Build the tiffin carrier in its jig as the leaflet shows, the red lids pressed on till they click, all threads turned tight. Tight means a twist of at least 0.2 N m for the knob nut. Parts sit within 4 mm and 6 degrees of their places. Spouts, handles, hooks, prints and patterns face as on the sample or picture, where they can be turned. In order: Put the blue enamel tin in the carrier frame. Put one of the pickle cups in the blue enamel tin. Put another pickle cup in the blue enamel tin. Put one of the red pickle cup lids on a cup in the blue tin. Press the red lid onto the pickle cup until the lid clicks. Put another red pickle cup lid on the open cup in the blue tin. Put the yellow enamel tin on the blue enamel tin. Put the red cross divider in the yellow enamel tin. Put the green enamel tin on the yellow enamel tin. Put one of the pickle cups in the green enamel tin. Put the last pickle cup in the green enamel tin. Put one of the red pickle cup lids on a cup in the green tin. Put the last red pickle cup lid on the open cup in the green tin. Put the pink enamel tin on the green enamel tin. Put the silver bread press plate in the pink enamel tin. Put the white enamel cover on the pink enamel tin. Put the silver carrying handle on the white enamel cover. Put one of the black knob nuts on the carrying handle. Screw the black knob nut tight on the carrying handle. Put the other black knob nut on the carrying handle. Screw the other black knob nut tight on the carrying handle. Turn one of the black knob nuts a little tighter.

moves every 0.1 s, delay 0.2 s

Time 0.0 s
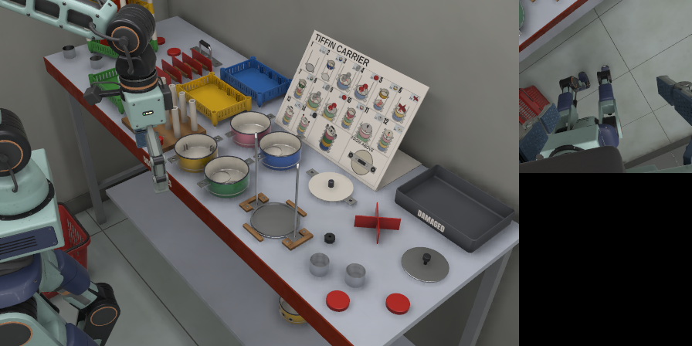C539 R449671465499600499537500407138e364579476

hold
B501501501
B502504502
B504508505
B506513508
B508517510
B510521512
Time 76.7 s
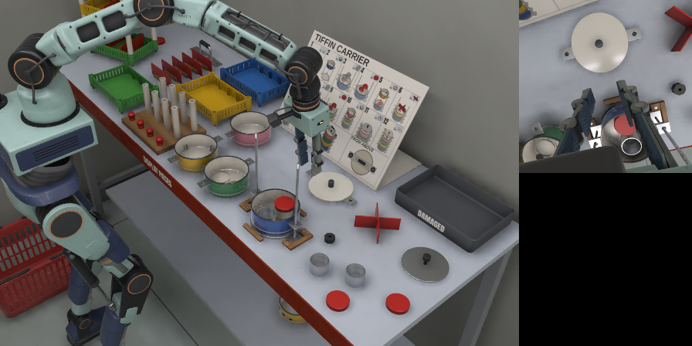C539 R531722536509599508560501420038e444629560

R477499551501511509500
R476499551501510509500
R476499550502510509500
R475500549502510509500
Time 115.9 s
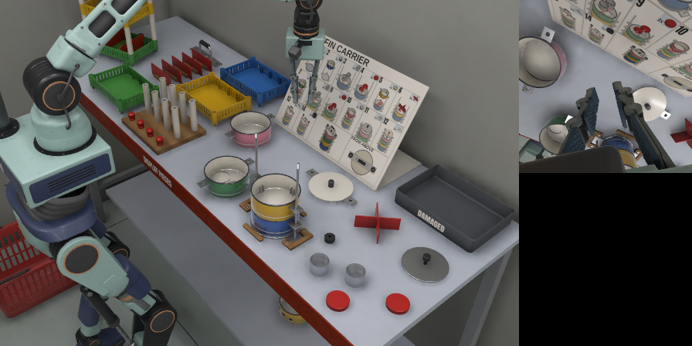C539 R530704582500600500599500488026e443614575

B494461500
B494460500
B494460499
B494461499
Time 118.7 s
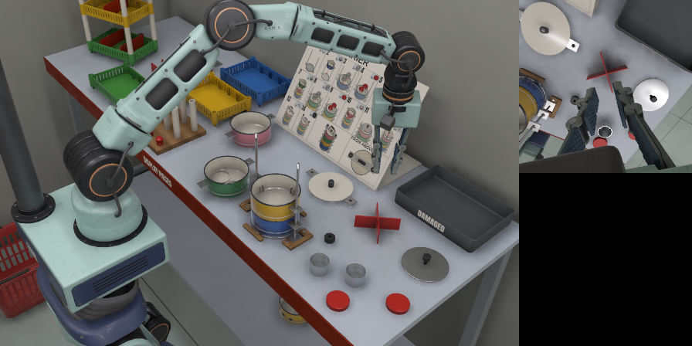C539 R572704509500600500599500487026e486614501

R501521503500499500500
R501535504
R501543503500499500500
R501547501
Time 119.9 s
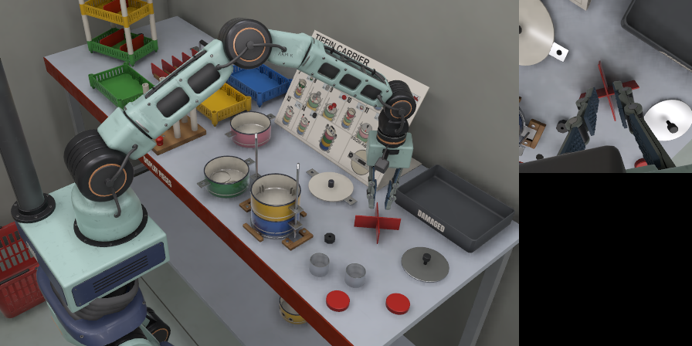C539 R573733510500600500599500489026e493625504

R499514501
R499520501
R500521500e504512506
R500519500e503511506
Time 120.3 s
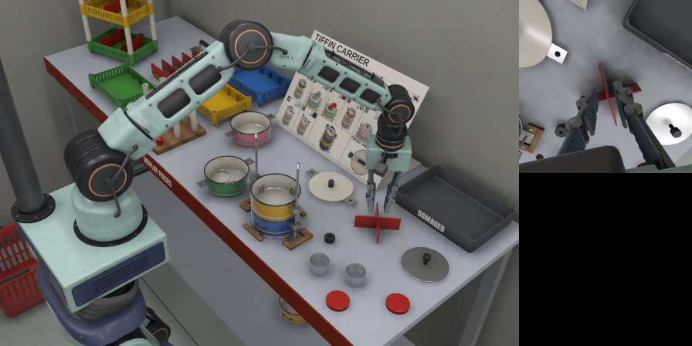C539 R572737511500600500599500489026e493626504

R500513500e503507503
R500507500e502504501
Re500501500
hold
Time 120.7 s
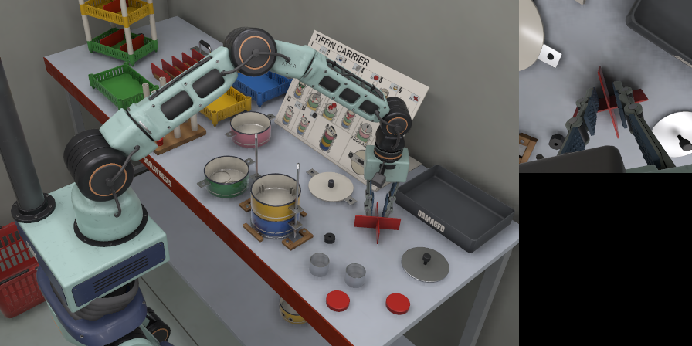C539 R572744511500600500599500489026e495630506

hold
R500500500499500500474
hold
hold
hold
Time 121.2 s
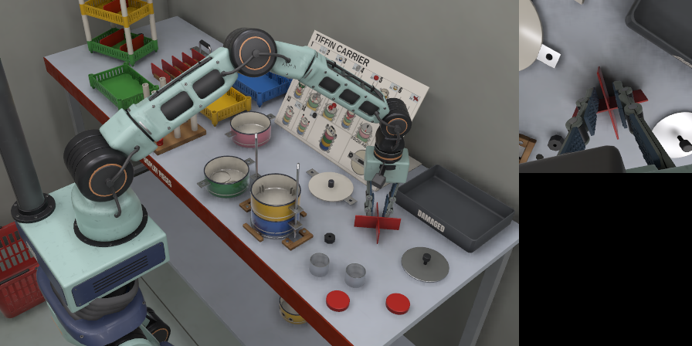C539 R572744511500600500599500489024e495631506

hold
hold
hold
hold
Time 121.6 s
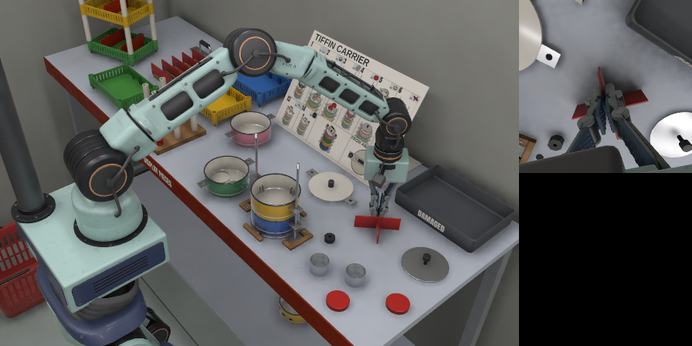C539 R572744511500600500599500489002e495631506

R499491500
R496480500500501500500
R489469501500505500500
R481463501500509501500
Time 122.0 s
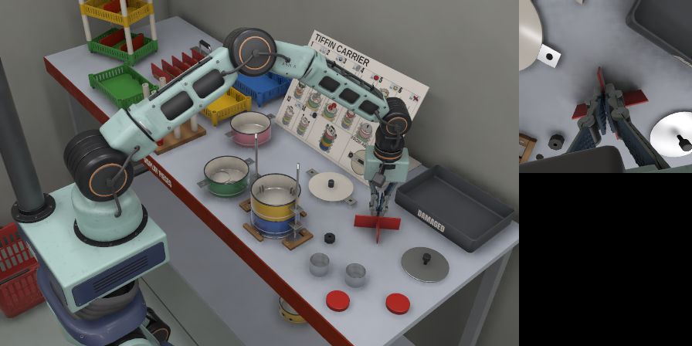C539 R572743511500600500599500489002e495630506

R475459502500512501500
R472458502500513501500
R472458502500513501500
R472459502500513501500
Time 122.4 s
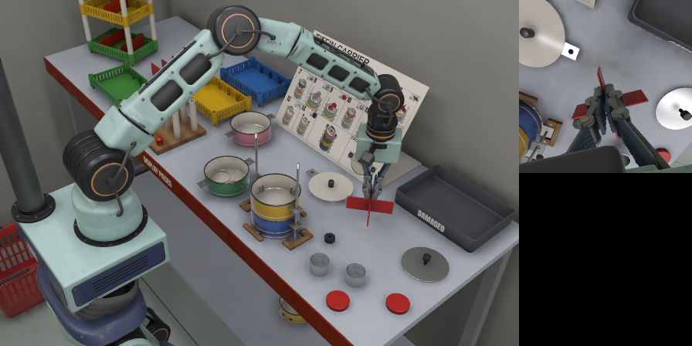C539 R565728511500600500597500477002e486618506

R469462507500514501500
R466467515499515501500e465477505
R465479525499514501500e467485510
R464491530500514501500
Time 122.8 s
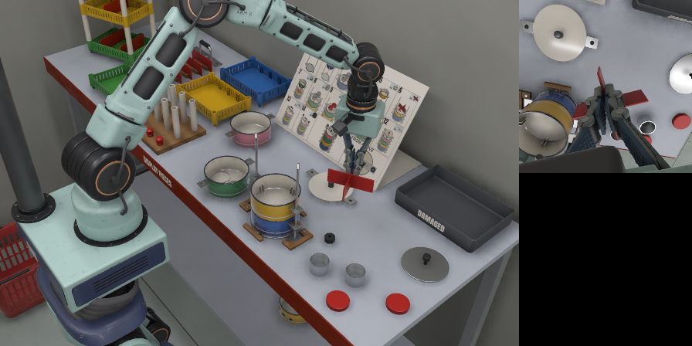C539 R553710513501600501591500458002e472603505

R459498521500515501500
R454500506500516501500
R453500490500515501500
R456502481500513501500
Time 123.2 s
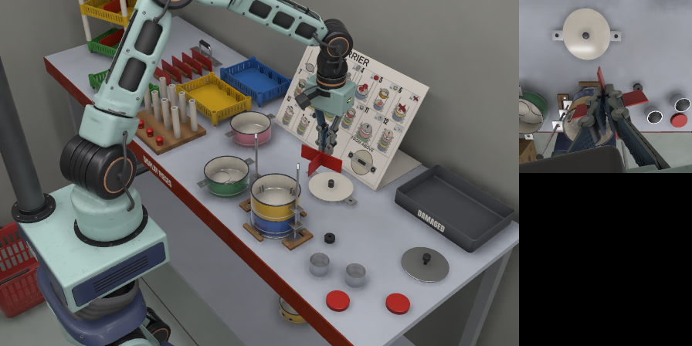C539 R537704523501600500579499439002e457597508

R464510480500511501500
R472519483499509501500
R484521491
R494517497
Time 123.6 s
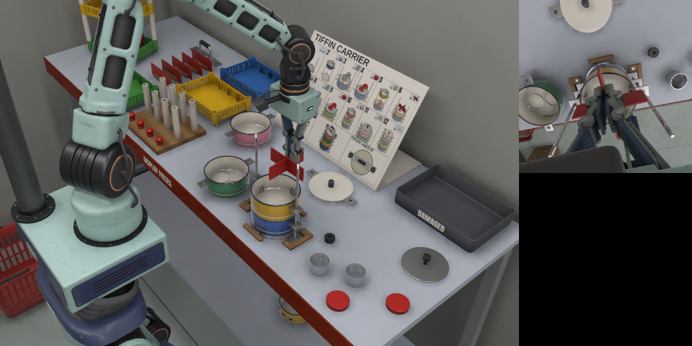C539 R516707516501600500564500423002e444588499

R499509499
Re500501504
R500500500
hold
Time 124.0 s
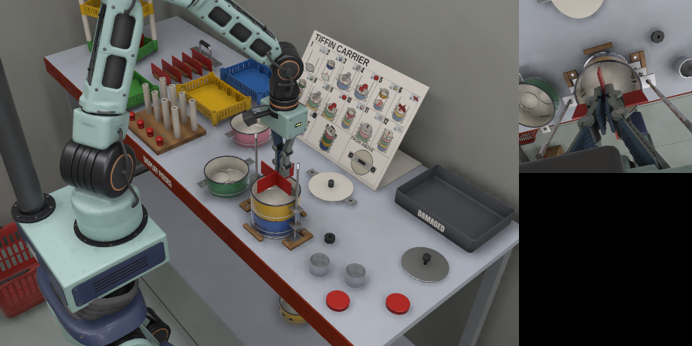C539 R513713515500600499562499421002e445589501

R501501500
R500507500
R500515500
R500520500500499500500
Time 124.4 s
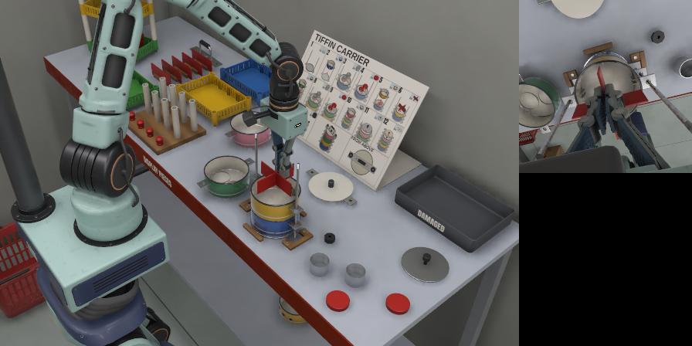C539 R513713515500600499562499422002e445589502

R500520500
R500517500
R500513500
R500511500
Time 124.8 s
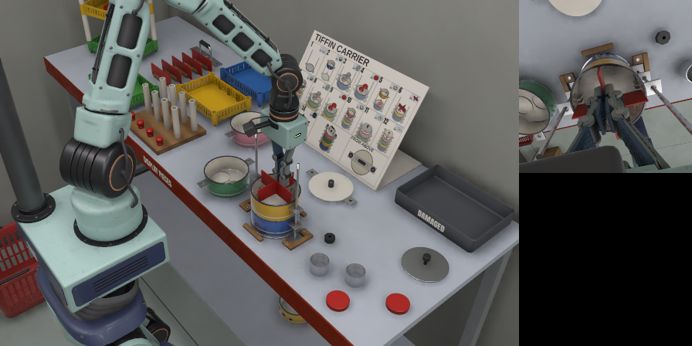C539 R513720515500600499563500422002e448592505

R500510500
R500510500
R500509500
hold
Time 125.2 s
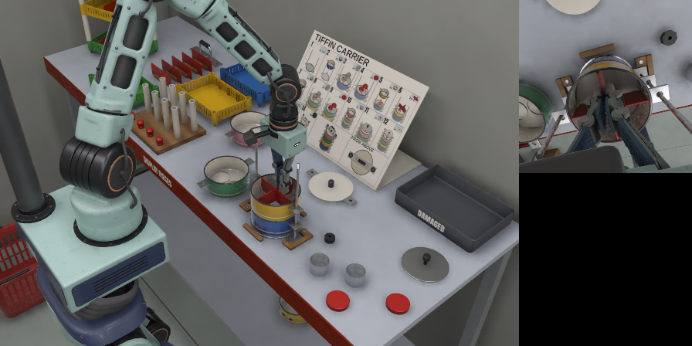C539 R513726515500600499563500422002e451594507

R500503500
hold
hold
R500500500
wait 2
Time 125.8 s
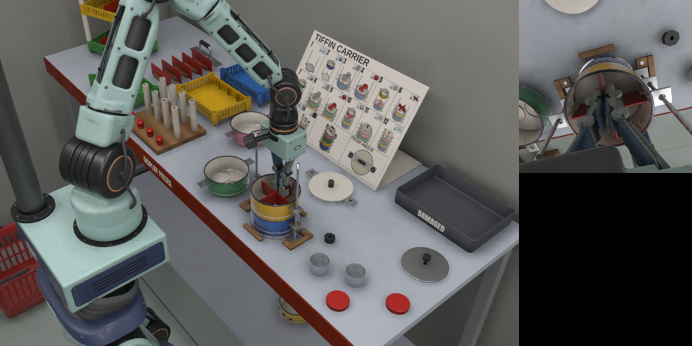C539 R513728515500600499563500422002e452594508

hold
R500500500500500500510
hold
hold
hold
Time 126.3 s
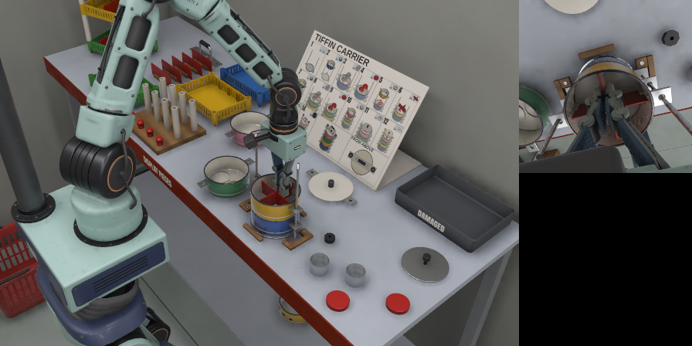C539 R513728515500600499563500422010e452594508

R500498500
R500492500
R499483500
R499472500
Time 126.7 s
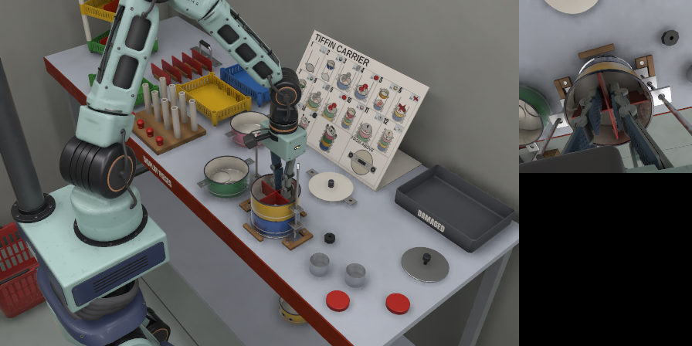C539 R513727515500600499563500422016e452594508

R499462499500502500500
R498456499500505500500
R497454498500509500500
R497454497500511501500
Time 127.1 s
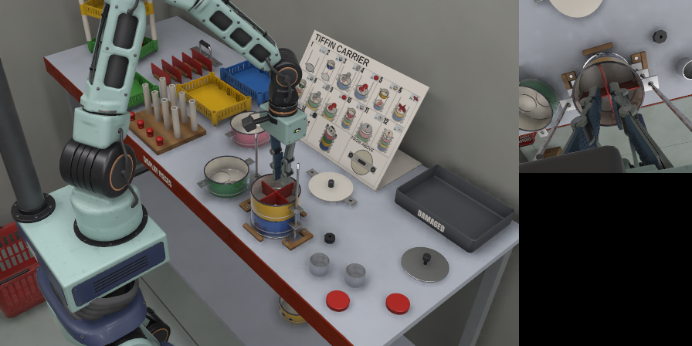C539 R513714515500600500561500421016e446589502

R497455497500511501500
R496459497500510501500
R496465497500509501500
R496476497500507500500
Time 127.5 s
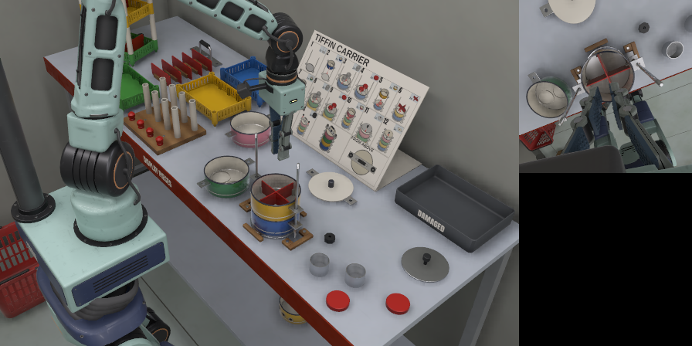C539 R512694514500600500548500412016e438583490

R496488497499504500500
R497495498
hold
hold
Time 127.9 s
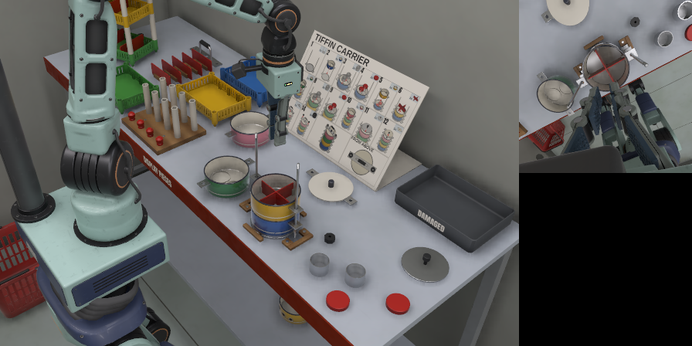C539 R510685512500600500540500409016e434581482

hold
R496496505500502500540
R490492511500504500540
R480494520500506500540
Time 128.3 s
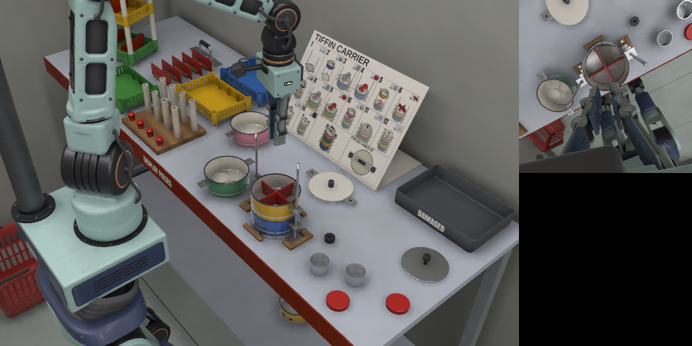C539 R510684512500600499540499408016e434581482

R473498528500508501540
R468502534500510501540
R467505535500512501540
R468511534500513500540
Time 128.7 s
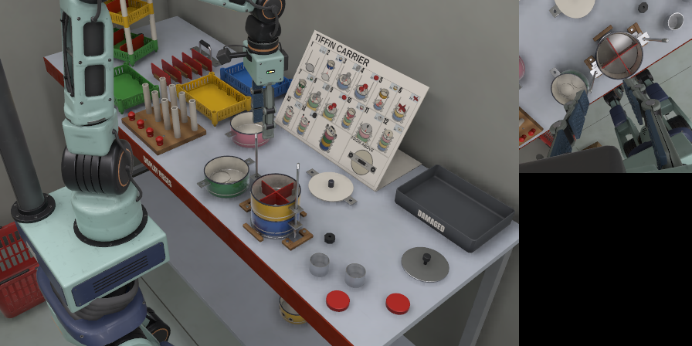C539 R501682522500600500530500405064e432580478

R470519532501513500540e493502515
R474529528501513501538e493504524
R478536524500512501500
R484541519500512500500
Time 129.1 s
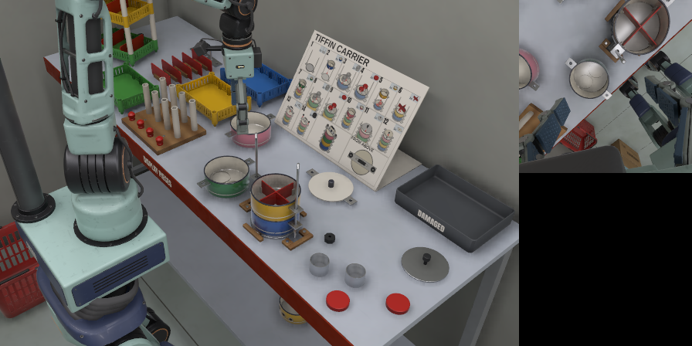C539 R487689537500600500512500401121e429581482

R486544516501511500500
R488546512501510500500
R491546509501509500500
R494544506
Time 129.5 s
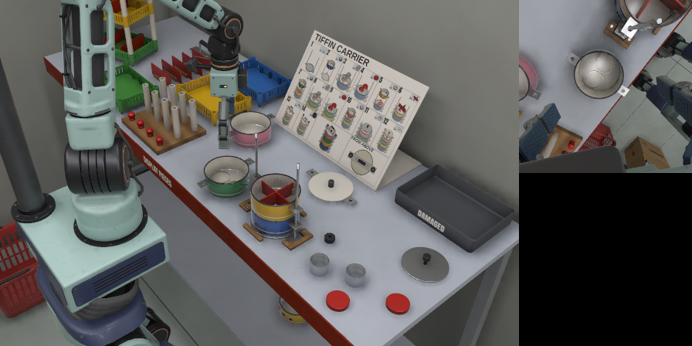C539 R480707545500600499494499400138e427584496

R497538504
R499528502501500500500
R500517501
R500508500
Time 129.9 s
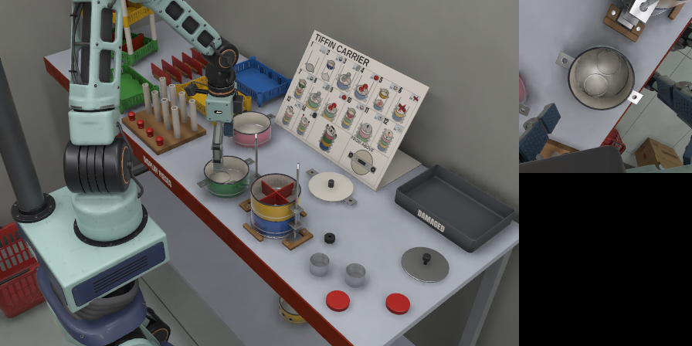C539 R478725547500600499488499401138e429591510

hold
hold
R501507502
R502515504500499500500
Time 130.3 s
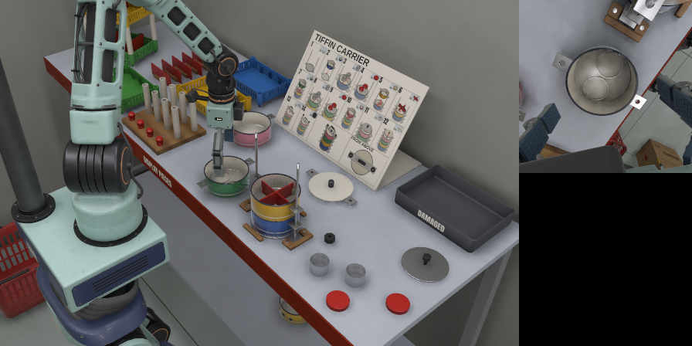C539 R478728547500600500488500401138e430592513

R503520504
R501522502500499500500
R501524500
R500523500
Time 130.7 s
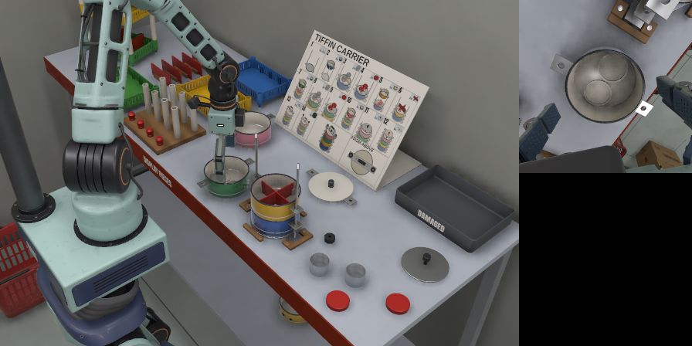C539 R479735549500600500489500401138e432595517

R500519500
R500514500
R500507500
hold
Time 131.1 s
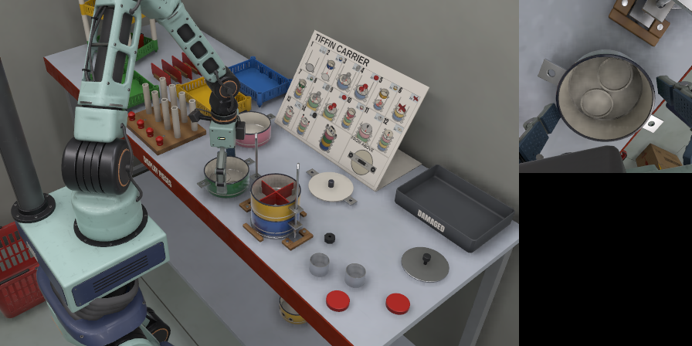C539 R479744549500600500489500401138e436600523

hold
R500499500500500500460
R500500500500500500460
R500500500500500500460
R500500500500500500460
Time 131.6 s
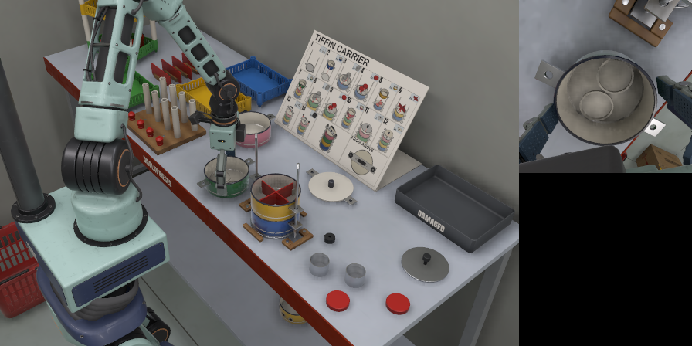C539 R479745549500600500489500401136e437601524

R500500500500500500460
R500500500500500500490
R500500500500500500490
R500500500500500500490
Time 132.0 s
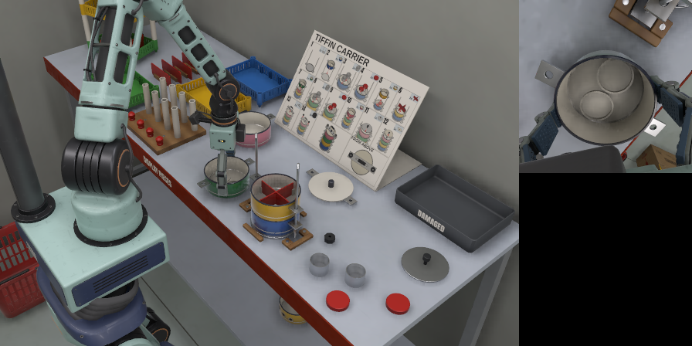C539 R479745549500600500489500401119e437601524

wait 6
R500492500500497500500
R500482500500493500500
R501470499500488500500
R502460498500484500500e487480474
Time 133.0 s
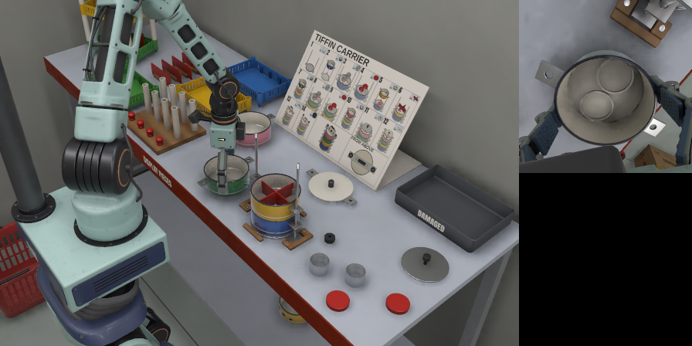C539 R479742549500600500494500400119e436599522

R502455497500483500500e488479470
R502453497500482500500e491479467
R503454496500481500500
R503455496500481500500
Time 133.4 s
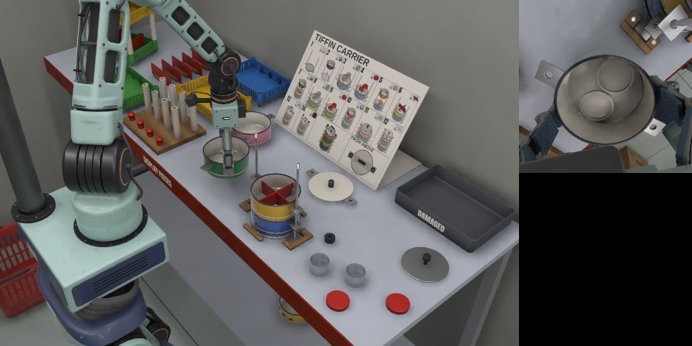C539 R479726548500600500516500401119e432592512

R503454497500482500500
R503454497499482499500
R503454496499481500500
R503454497500481500500
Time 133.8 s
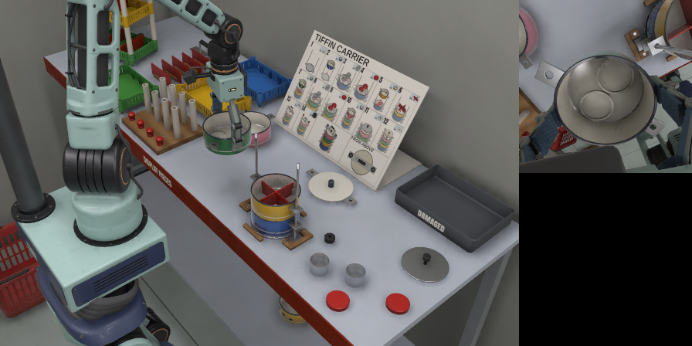C539 R481703546500600500546500411119e430583493

R503454497500482500500
R503456495500482500500
R508464490500482500500
R514474484500482500500
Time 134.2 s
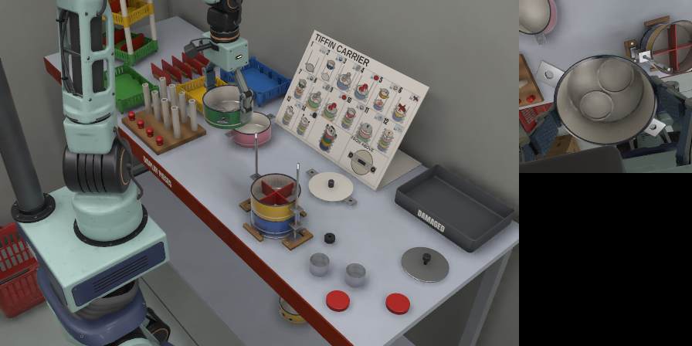C539 R482685545500600500567500425119e429581484

R522486476500482500500
R528494469500481500500
R531499466500481500500
R531500465499481499500
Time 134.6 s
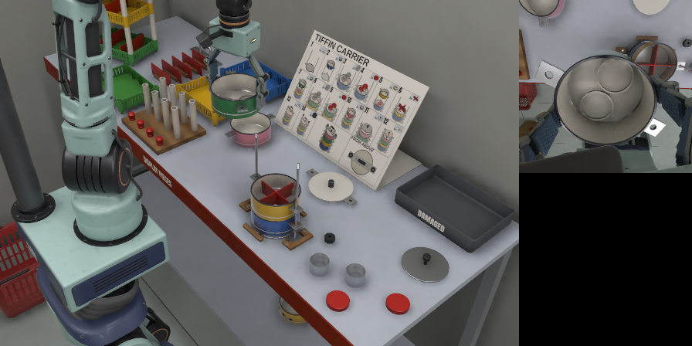C539 R489676537500600501585500447119e430580476

R531500465499482499500
R530501467500482499500
R527509471500484499500
R522519476499486499500
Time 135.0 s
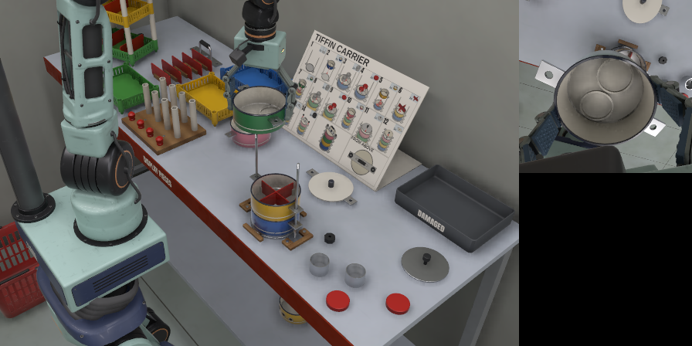C539 R502676521499600501596501472119e431580475

R512531487499492499500
R505538495
R501532499e505504518
R500520500
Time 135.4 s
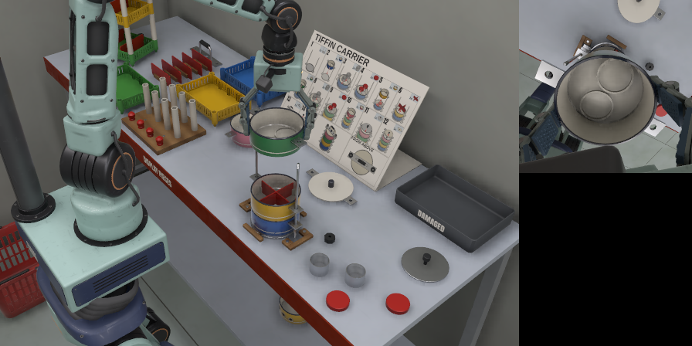C539 R510686512500600500599500489119e435581480

R499509501
hold
hold
R500499500
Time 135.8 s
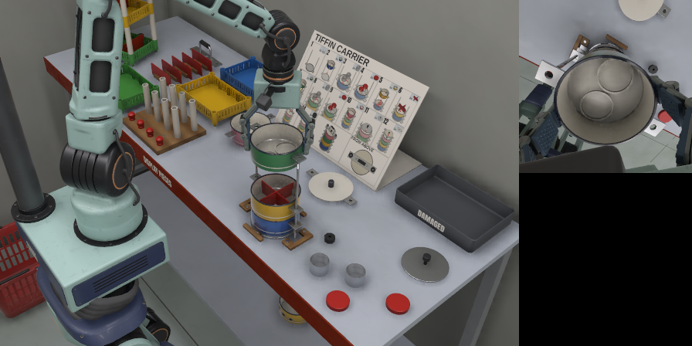C539 R510694512500600500599500489119e437582486

hold
R500502500
R500504500
R500505500
R500505500
R500505500
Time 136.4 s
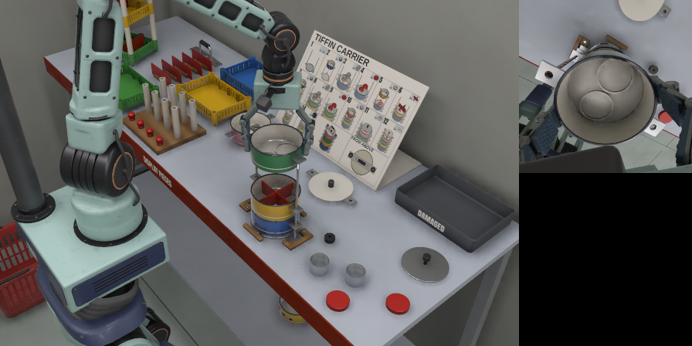C539 R510695512500600500599500489119e437582486

R500505500
R500505500
R500505500
R500503500
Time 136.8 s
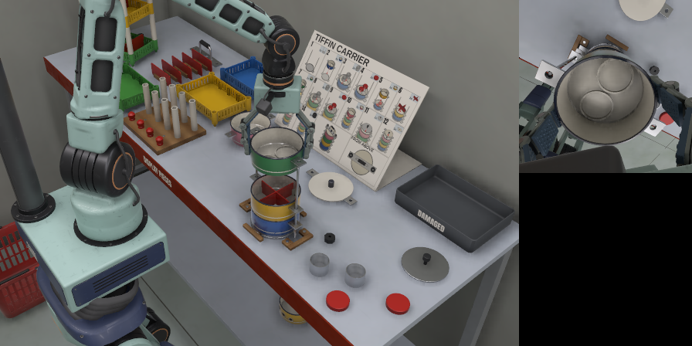C539 R510697513500600500599500489119e438583488

hold
hold
R500506500
R500514500
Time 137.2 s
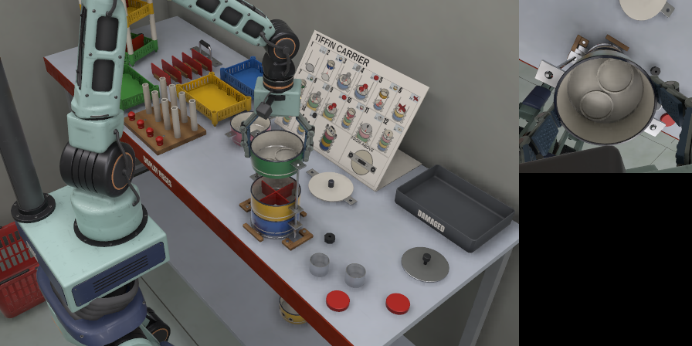C539 R510699513500600500599500489119e438583488

R500524499
R499530499
R499529499
R500524499
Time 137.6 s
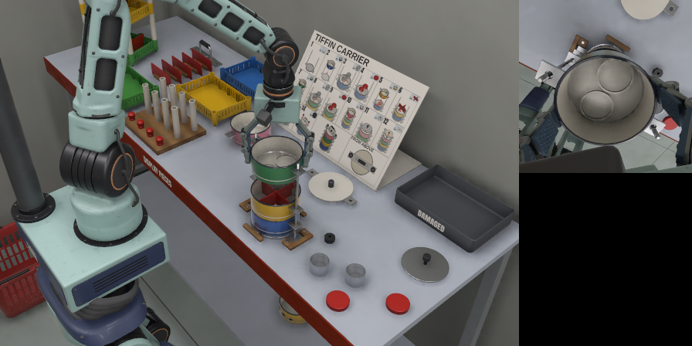C539 R510705512500600500599500489119e441584492

R500517499
R500511499
R500509500
R500508500
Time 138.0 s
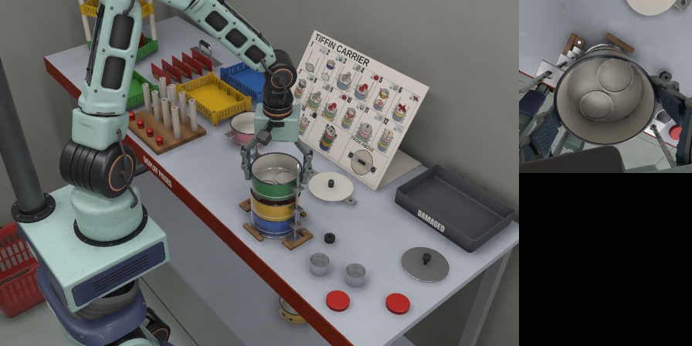C539 R510716512500600500599500489119e445587498

hold
hold
hold
R500502500500499499519
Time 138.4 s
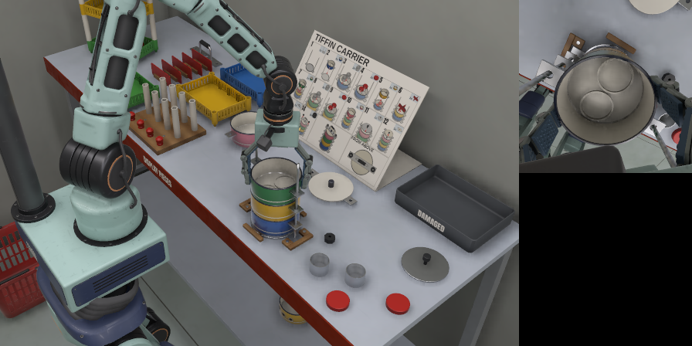C539 R510719512499600500599501489119e447588499

hold
hold
hold
hold
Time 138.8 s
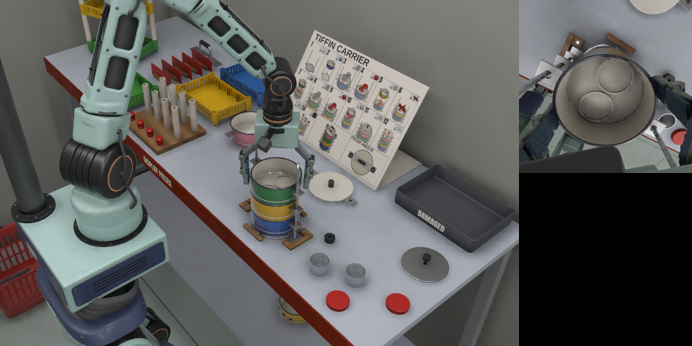C539 R510719512500600500599500489133e447588499

hold
R500496500
R500488500
R500479500
R500473499
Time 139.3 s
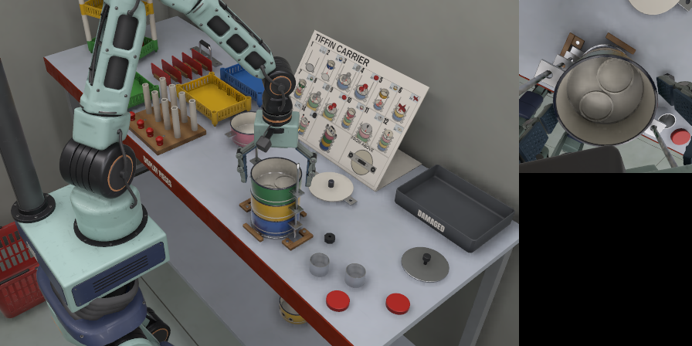C539 R510719512500600500599500490138e446588499

R499473499
R500479499e491495492
R500488500e495498498
Re498500500
